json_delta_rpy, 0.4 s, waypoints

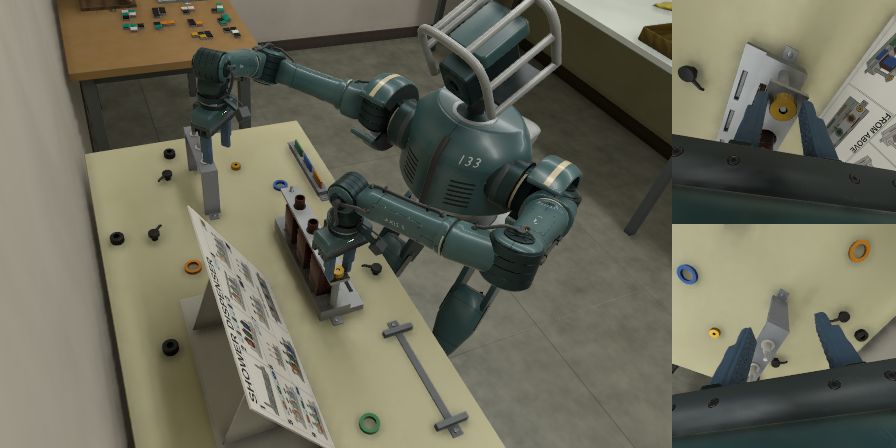R 400 -410 231, 1 0 -100, 95 33 0, 62. L 401 -25 146, 0 0 -100, 98 -21 0, 34. Base. Camera 1007 422 995, -57 -44 -69, -67 73 9

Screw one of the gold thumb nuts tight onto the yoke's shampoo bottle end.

{"right": {"position": {"x": 0.2, "y": 0.1, "z": 0.3}}, "left": {"position": {"x": -0.2, "y": -0.2, "z": -0.3}, "rotation": {"roll": 0.0, "pitch": 0.0, "yaw": -0.4}, "grip": 0.00}, "base": {"forward": -0.1, "left": 0.0, "turn_left": 0.0}}
